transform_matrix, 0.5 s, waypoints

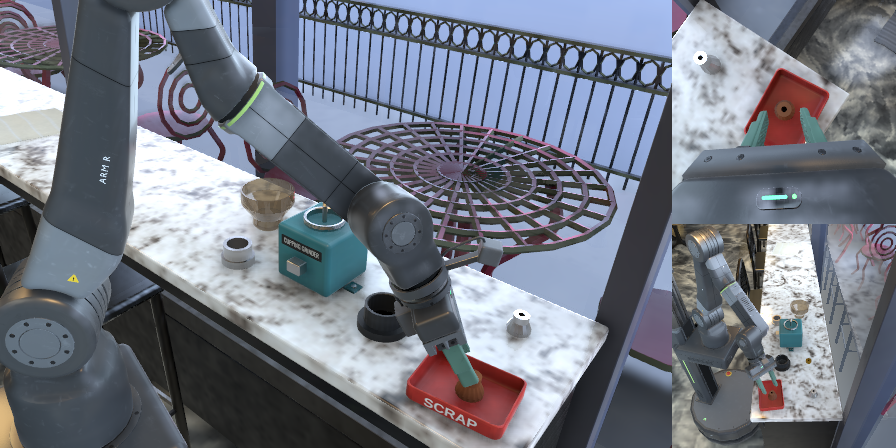R 473 -294 58, 40 -28 -87, -58 -82 0, 46. Camera -8 -663 574, 52 70 -49, 82 -57 4
matrix: 0.711 -0.577 0.401 0.473 -0.502 -0.817 -0.284 -0.294 0.492 0.000 -0.871 0.058; gripper: 0.046

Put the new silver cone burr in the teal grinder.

matrix: 0.739 -0.522 0.427 0.514 -0.453 -0.853 -0.259 -0.273 0.499 -0.002 -0.867 0.078
